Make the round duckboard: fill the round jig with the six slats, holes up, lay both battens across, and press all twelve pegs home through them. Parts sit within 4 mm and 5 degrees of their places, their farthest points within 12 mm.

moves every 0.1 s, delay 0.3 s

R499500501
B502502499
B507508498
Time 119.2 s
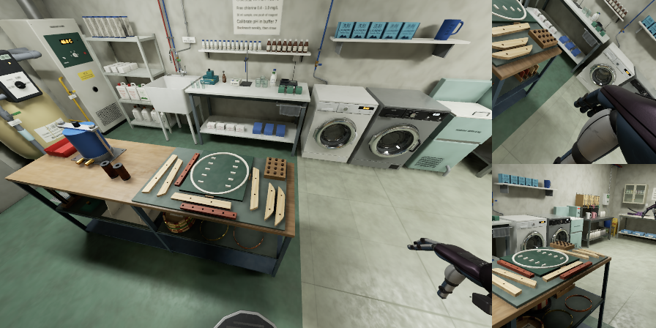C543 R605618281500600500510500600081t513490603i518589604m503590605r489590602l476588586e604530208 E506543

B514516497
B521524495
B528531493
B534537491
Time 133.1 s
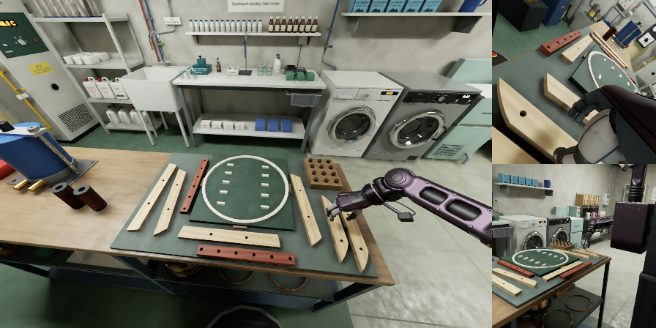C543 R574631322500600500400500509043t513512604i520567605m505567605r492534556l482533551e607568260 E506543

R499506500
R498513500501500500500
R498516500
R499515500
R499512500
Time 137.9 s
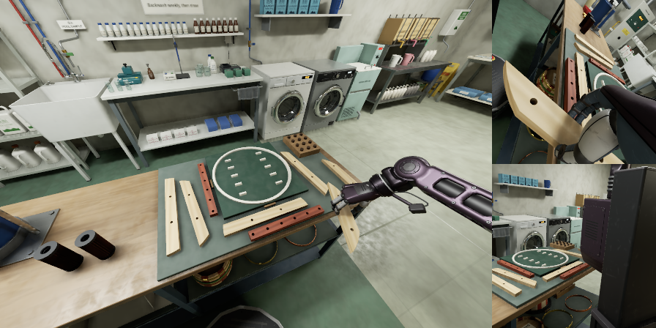C543 R574620322500600501400500509035t513515604i520563605m506563605r492535547l482535543e608565260 E506543

B494519483
B497510491
hold
hold
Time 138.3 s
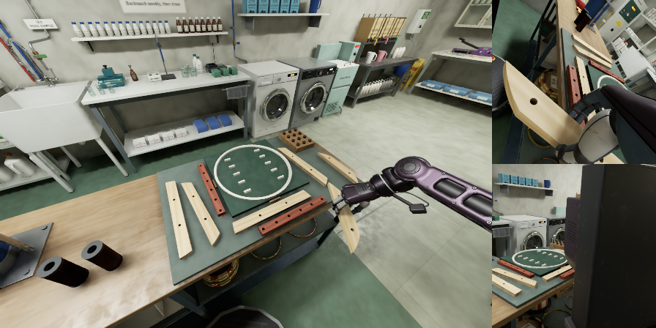C543 R575620322500600501400500509035t513515604i520563605m506563605r492535547l482535543e609565258 E506543

hold
hold
R499499499
hold
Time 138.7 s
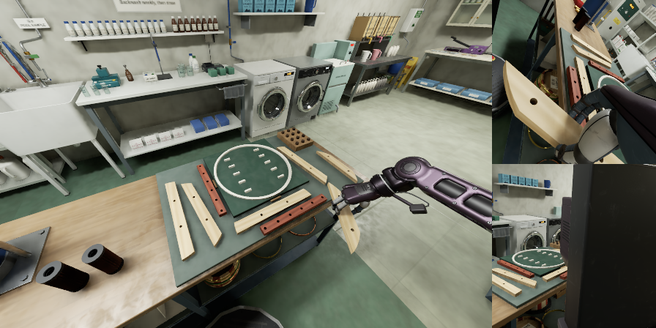C543 R575620321500600501400500509035t513515604i520563605m506563605r492535547l482535543e609565257 E506543

hold
R494500503500503500500
R487500508500506500500t500516497r499501500
R476499516500511500500
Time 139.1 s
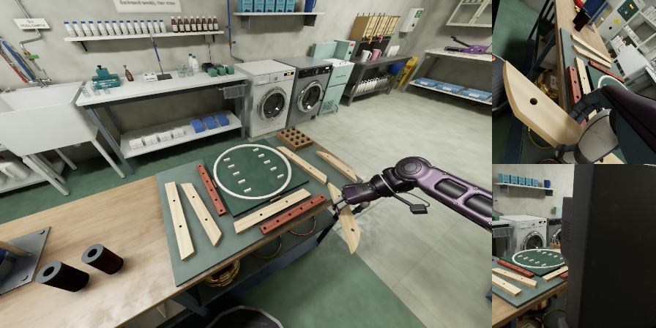C543 R575620321500600501400500509035t513515604i520563605m506563605r492535547l482535543e609565257 E506543

R468499522500516500500
R463500526500519500500
R462500527500519500500
R462499527501519500500
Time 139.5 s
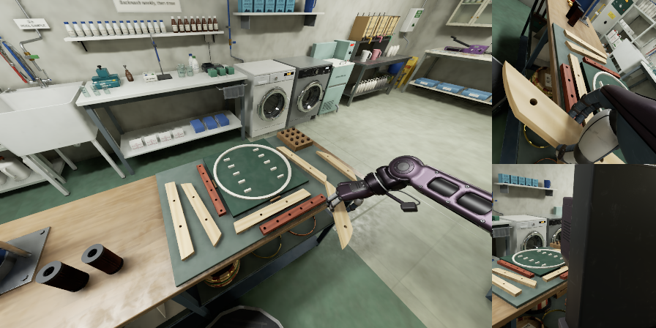C543 R570620325500600500401500517035t512515604i520563605m506563605r491536547l482535543e608565259 E506543

R462499526501519500500e485495527
R463499526501519500500
R462499527501520500500
R462500527500520501500
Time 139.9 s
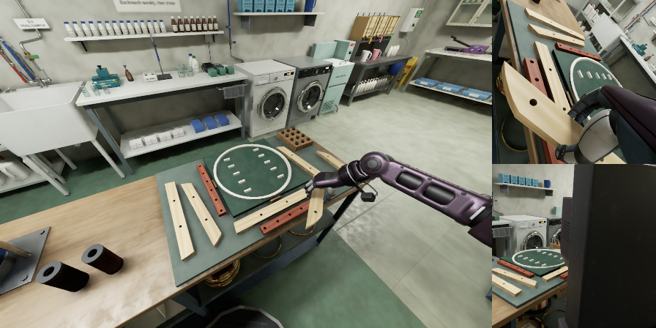C543 R555620336501600500410501543035t512515604i520563605m506563605r491536547l482535543e604566268 E506543

R462500527500520501500
R462502527500519500500
R463506527501519500500
R466516524501518500500t502516497
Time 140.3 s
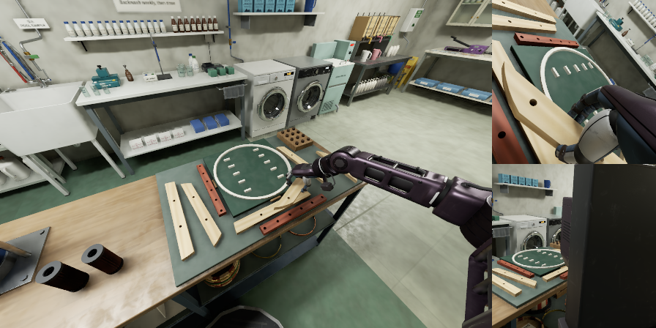C543 R539620347500600500425500566035t512515604i520563605m506563605r491536547l482535543e596563280 E506543

R472525520501515500500
R482526513500510500500e475512516
R492522505500505500500e485511508
R498512501e493507503
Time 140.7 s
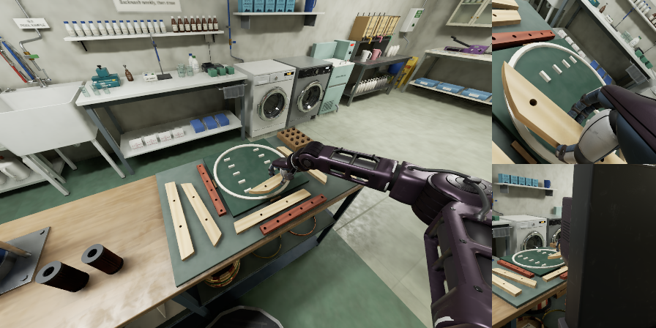C543 R524623358500600500444500583035t512515604i520563605m506563605r491536547l482535543e584564292 E506543

hold
hold
hold
hold
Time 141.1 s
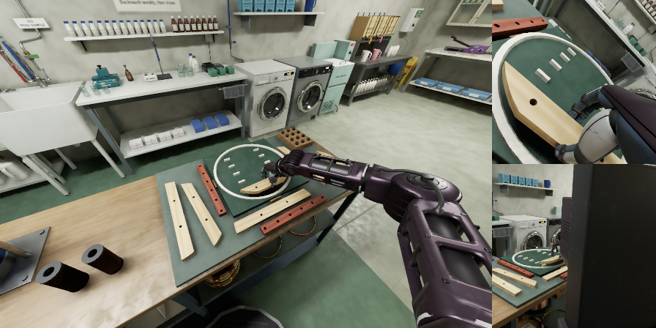C543 R519632362500600500452500588035t512515604i520563605m506563605r491536547l482535543e577569295 E506543

hold
R502500498
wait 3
R501502499500501499500
R502505499500502499500
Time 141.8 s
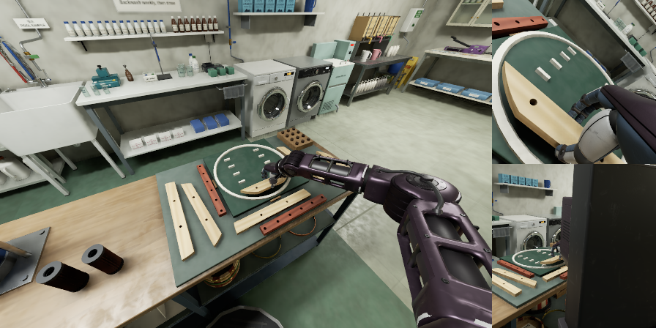C543 R519632362500600500452500588035t512515604i520563605m506563605r491536547l482535543e577569295 E506543

R501508498
R501508498
R501508498
R501507499
R500505499
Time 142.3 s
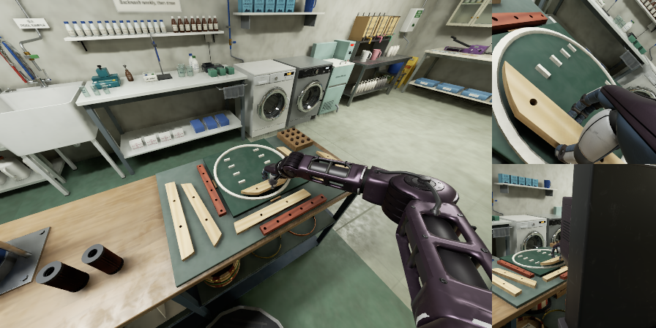C543 R520634362501600500454501589035t512515604i520563605m506563605r491536547l482535543e576570295 E506543

R500503499
hold
R501501499
hold
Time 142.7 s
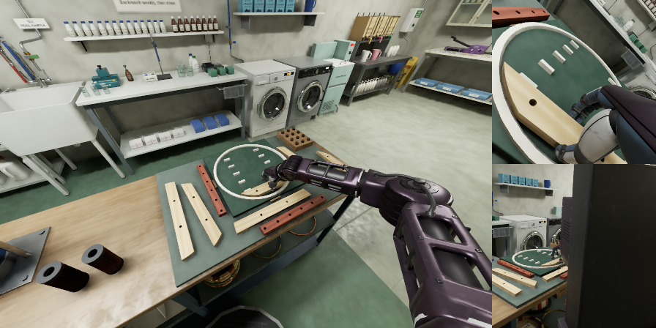C543 R520637362501600500454501589035t512515604i520563605m506563605r491536547l482535543e576572295 E506543

Rt503516497
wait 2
Rt502512498i500494499m499495499
R500499498t501504500i500498500m500498500
Rt500499500i500501500m500501500
R501498499t500497500i500503500m500503500
R501491499t500497500i500504500m500504500
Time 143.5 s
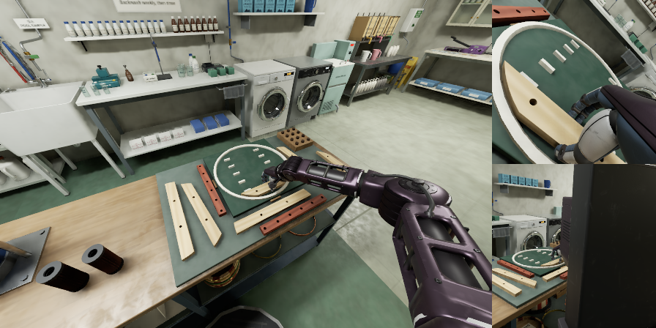C543 R520637362501600500453501588036t513515604i520563605m505563605r491536547l482535543e576572295 E506543

R501483496
R502475486m500501500r500499502l500499502
R504473474r500499503l500499503
R506480459l500499502
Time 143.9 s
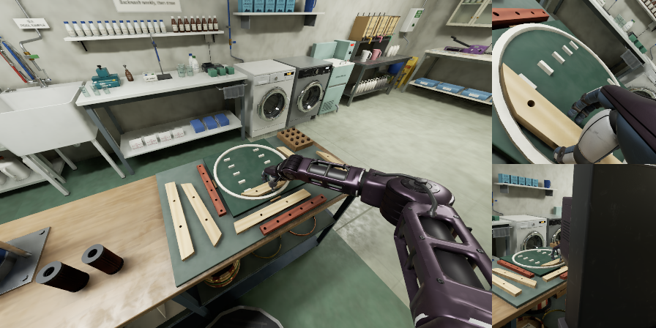C543 R520635362501600500454501589042t513512605i520567606m505567605r491536547l482535543e576572295 E506543

R507491450500499501500r500499505l501498503e527495479
R506503453l501499503e523501480
R505512464r500499504e515506485
R503518478r500500502
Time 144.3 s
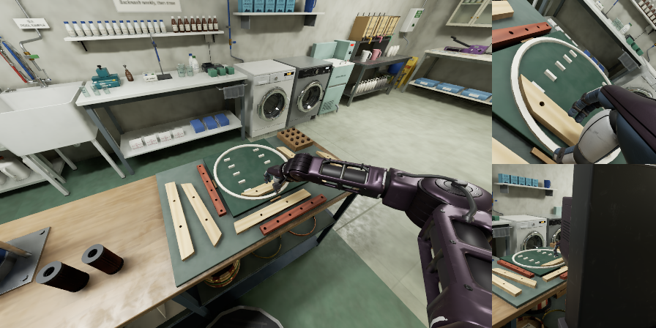C543 R521626350501600500454500589044t513511605i520568606m505567605r491535550l481534546e584567291 E506543

R501518490l500500501
R500511497r500500501l500500501
Rl500500501
hold
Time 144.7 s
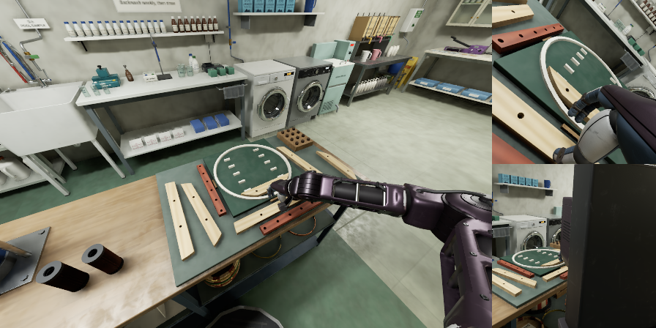C543 R523631337500600500453500588044t513511605i520568606m505567605r491534555l482533549e591569284 E506543

hold
R501507500
R502514501
R502517500
R501515499
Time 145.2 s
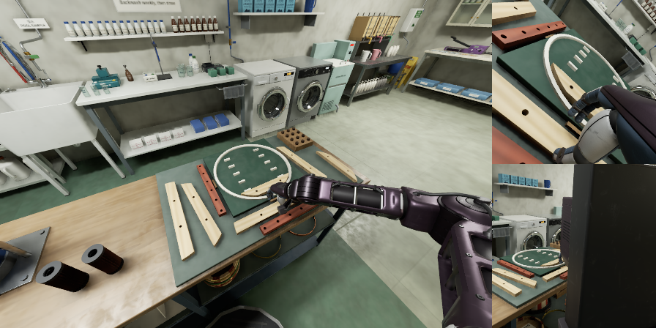C543 R523632337500600500453500588044t513511605i520568606m505567605r491534556l482533550e591570284 E506543

R500512499
R500509499
R500505499
hold
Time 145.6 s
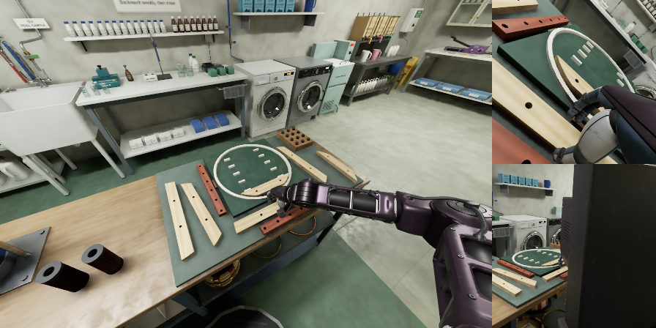C543 R523639338500600500453500588044t513511605i520568606m505567605r491534556l482533550e590574284 E506543

R501500499
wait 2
R500500499t500505500i500495500m500495500
R500501499
Rt500505500i500495500m500495500
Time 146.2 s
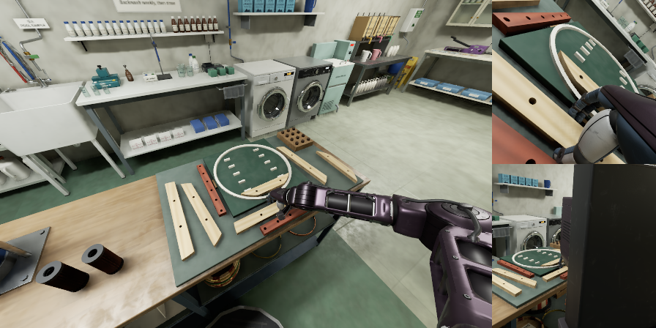C543 R523641338500600500453500588044t513511605i520568606m505567605r491534556l482533550e590575284 E506543

Rt500501500i500499500m500499500
Rt500507499i499497499m500497499r500500499
Rt501513498i499494499m500495499r500500497l501500498
Rt501517497i499492499m500493498
R500498499
R500489499i500491499m500492498r500500498l501500498
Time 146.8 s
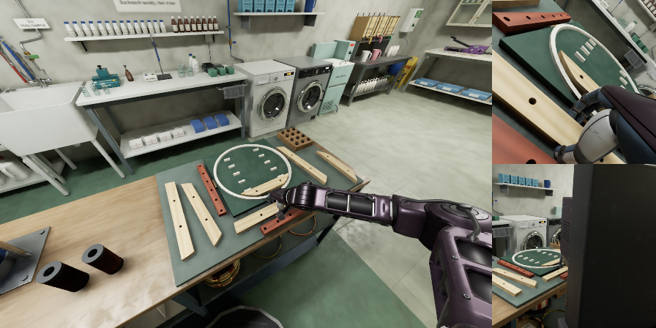C543 R523641338500600500453500588037t513514605i520563605m505563605r491534555l482533550e590576284 E506543

R501478499r500500498
R501466499m499492498r500500498l500500498
R501460499e505474501
R500461499t501516496r500500498l500500498
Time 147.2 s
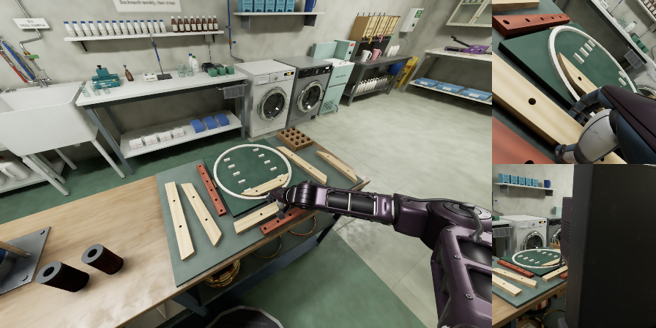C543 R523639338500600500453500588035t513515605i520563606m506563605r492534552l483533547e590575284 E506543

R500466499
R500479498
Rr500501498l500501499
hold
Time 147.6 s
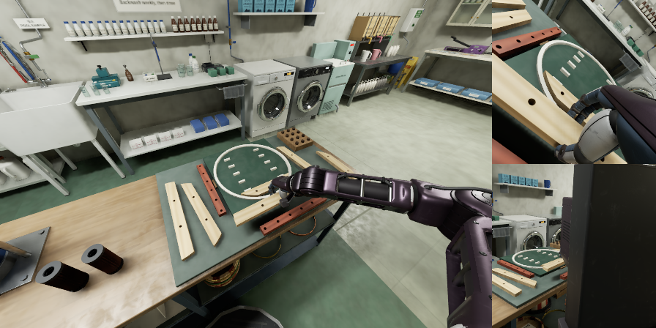C543 R523623338500600500453500588035t513515605i521563606m505563605r492533550l482533545e592566284 E506543

hold
hold
hold
R500500500
hold
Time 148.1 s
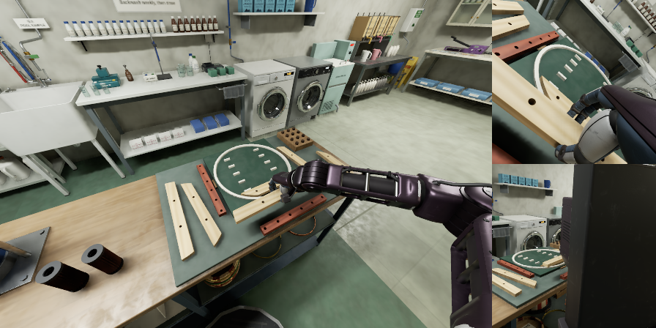C543 R523620338500600500453500588035t512515604i521563606m505563605r492534548l482534544e593563283 E506543

R500500499
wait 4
B501500503
B503499506
Rt502516497i498492498r500501499l500501499 B504499508
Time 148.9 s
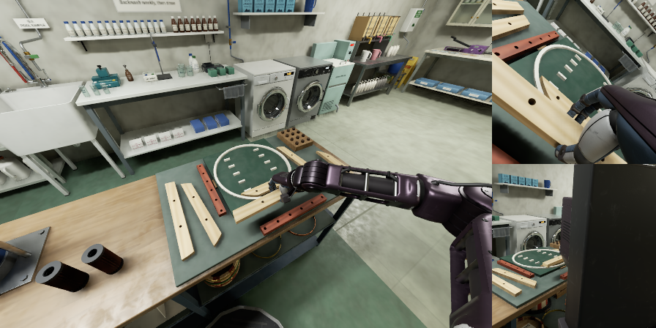C543 R523620338500600500453500588035t512515604i521563606m505563605r492534548l482534544e592563284 E506543

B505499510
B507499513
B508499515
B508499515
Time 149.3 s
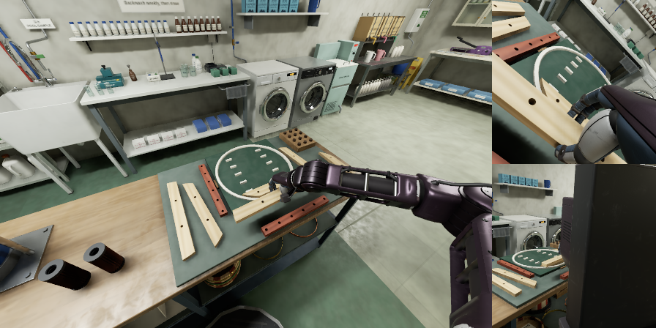C543 R523620338500600500453500588035t513515604i520563606m505563605r492535547l482534543e592563283 E506543

B508499516
B508499517
B508499517
B508499515
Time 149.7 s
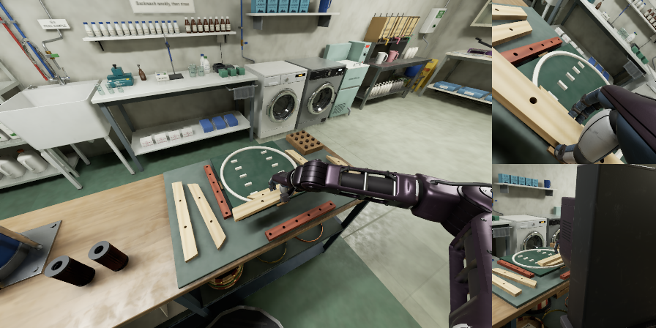C543 R523620338500600500453500588035t513515604i519563605m505563605r492535547l482535543e592563284 E506543

B507499513
B506499512
B505499511
B504499508
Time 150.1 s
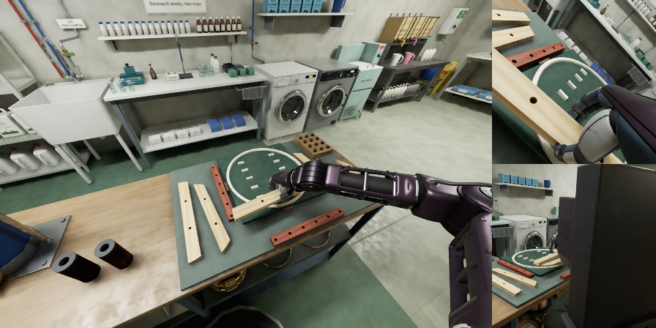C543 R523620338500600500453500588035t513515604i519563605m505563605r492535547l482535543e592563284 E506543

B502499505
Rt500516497r500501500
hold
hold
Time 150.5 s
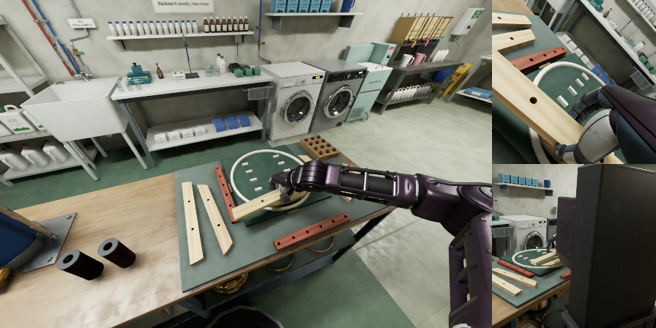C543 R523620338500600500453500588035t513515604i519563605m505563605r492535547l482535543e592563284 E506543

hold
hold
hold
hold
hold
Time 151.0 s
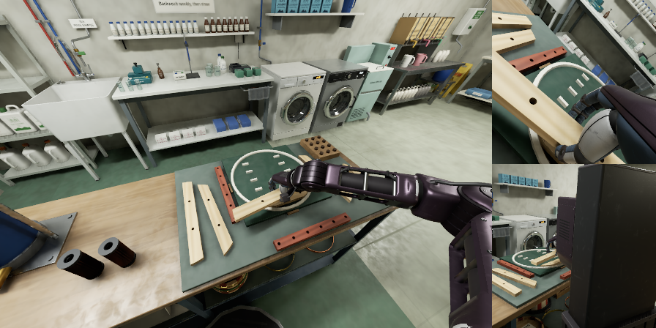C543 R523620338500600500453500588035t512515604i519563605m505563605r492536547l482535543e591563285 E506543

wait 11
R499499508500501500500
R499499519
R498499534500503500500
R498499546500504500500
R497500553500504500500
R498500555501505499500e468500524
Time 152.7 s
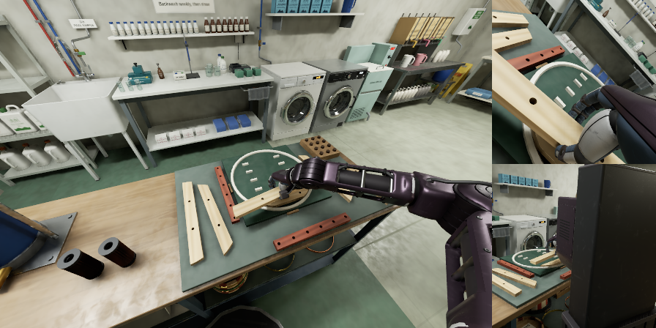C543 R523620342500600500454500589035t512515604i519563605m505563605r492536547l482535543e590563286 E506543

R498501556501505499500e463501524
R498504554501505500500e459506523
R498514550501504500500
R498524544501504500500
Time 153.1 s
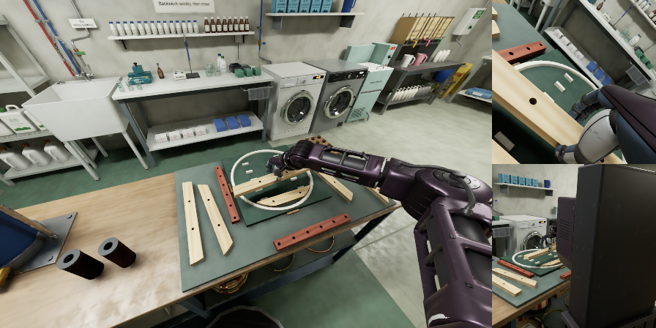C543 R522620362500600499459501591035t512515604i519563605m505563605r492536547l482535543e579563295 E506543

R498526529
R499522513
R500512503
hold
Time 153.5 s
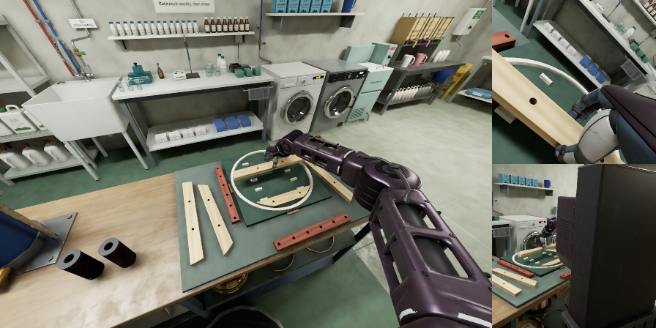C543 R522626383500600499464501593035t512515604i519563605m505563605r492536547l482535543e561569304 E506543

R499500500501501499500
hold
R499499499
hold
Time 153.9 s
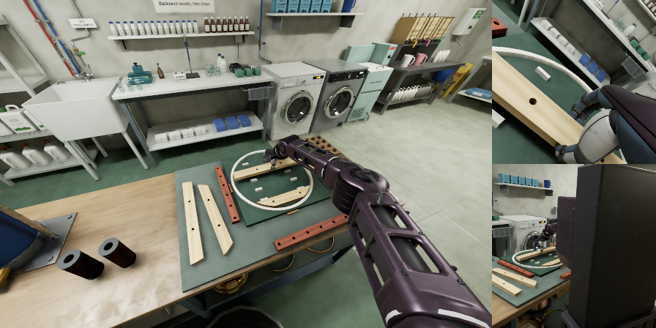C543 R522632387500600500465500594035t512515604i519563605m505563605r492536547l482535543e554573305 E506543

hold
R499501499500499501500
R499504499
R500507499
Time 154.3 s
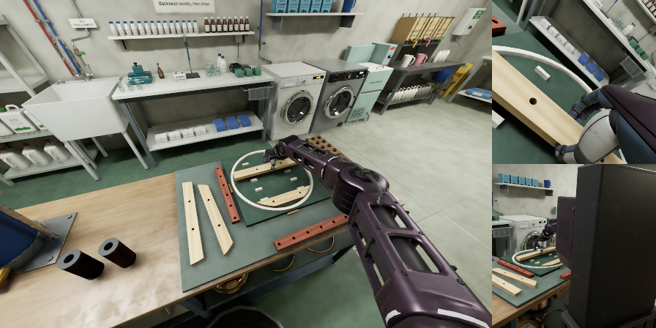C543 R522632387500600500466500594035t512515604i519563605m505563605r492536547l482535543e554573305 E506543

R500507499
R499507499
R498506499
R498505499
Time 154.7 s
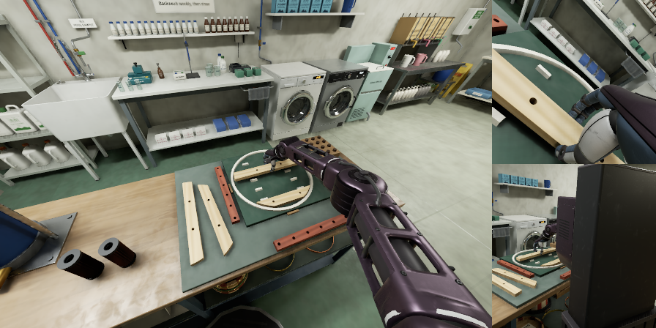C543 R522634387499600500465500594035t512515604i519563605m505563605r492536547l482535543e554575304 E506543

R499503499
hold
hold
Rt500516497i500492499
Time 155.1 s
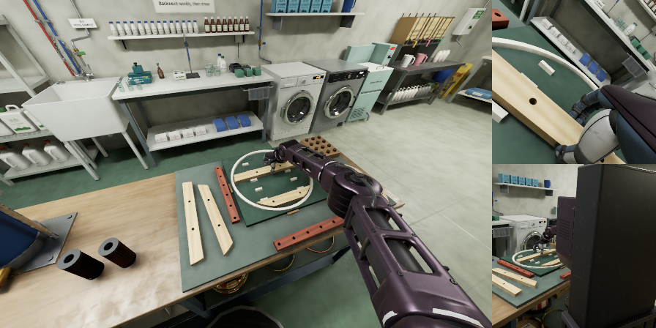C543 R522637387499600500465500594035t512515604i519563605m505563605r492536547l482535543e553577304 E506543

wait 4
R498499499
hold
R498498499
hold
hold
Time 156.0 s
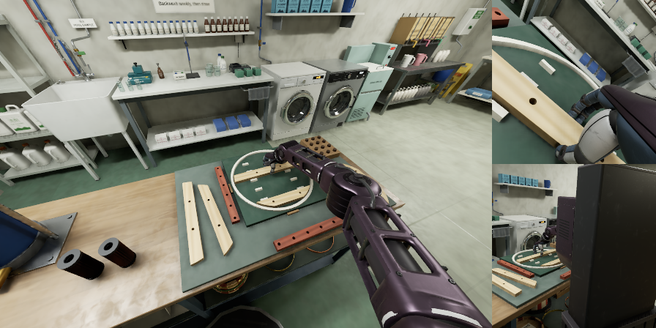C543 R522637387499600500465500594035t512515604i520563606m505563605r492536547l482535543e552577304 E506543

hold
Rt500508499i500496499m500496499
Rt501500500i500499500m500499500
Rt500498500i500502500m500502500
R499496499t500496500i500504500m500504500
R499484499i500504500m500504500
R499471499i500504500
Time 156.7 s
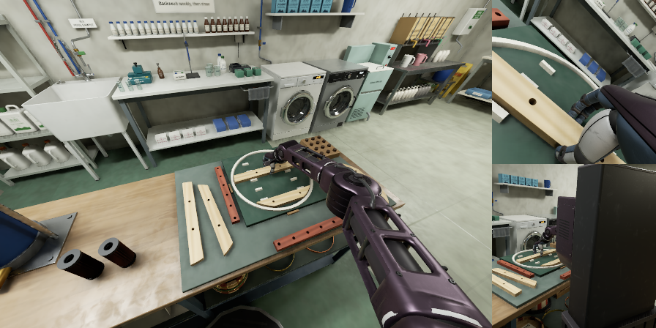C543 R522637387499600500465500594037t512514604i520563605m505563605r492536547l482535543e552577304 E506543

R499460499500500501500i500502500r500499504l501498502
R499458499t501500500r500499503l500499504e512474500
R499471498r500498506l500499503
R499488499t500501500l500500505
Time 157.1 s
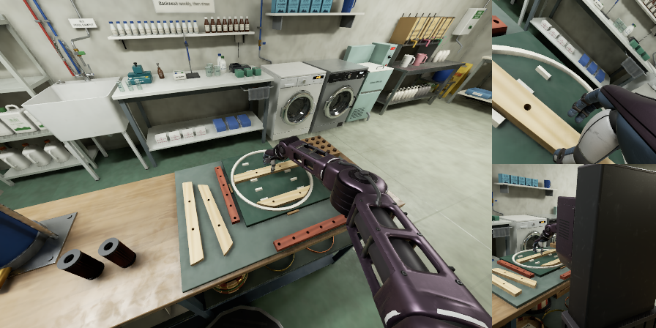C543 R522631387499600500465500594044t512510604i520567606m505567605r492536547l482535543e555573304 E506543

R499498499r500499504
hold
hold
B500500503
